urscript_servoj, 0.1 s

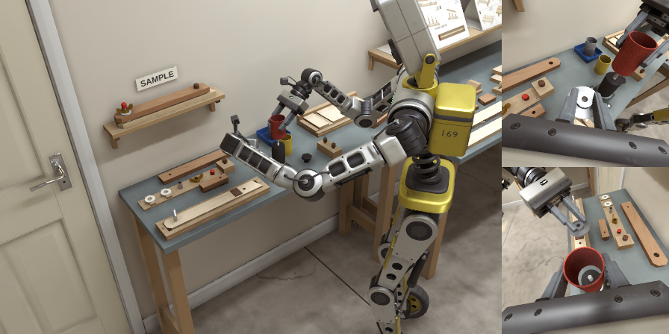R joints 35 10 -21 108 -135 86 -15, 512 -22 1062, 45 64 -63, 82 -57 1, 53. L joints 58 26 -42 62 -80 77 -66, 580 92 1029, 7 -82 -57, -100 -9 0, 25. Torso joints 480. Base. Camera -14 1486 2030, 32 -75 -59, -94 -35 -6
servoj([0.6064, 0.1752, -0.3708, 1.8865, -2.3549, 1.4988, -0.2676]) # right
rq_move(132) # right
servoj([1.0194, 0.4595, -0.7374, 1.0843, -1.4010, 1.3455, -1.1535]) # left
rq_move(197) # left
set_torso([0.480])
set_base([0.000, 0.000, 0.0000])

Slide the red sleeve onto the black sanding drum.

servoj([0.5551, 0.1729, -0.3843, 1.8584, -2.3672, 1.4371, -0.3140]) # right
rq_move(134) # right
servoj([1.0192, 0.4601, -0.7367, 1.0846, -1.4000, 1.3461, -1.1536]) # left
rq_move(254) # left
set_base([0.000, 0.000, -0.0003])
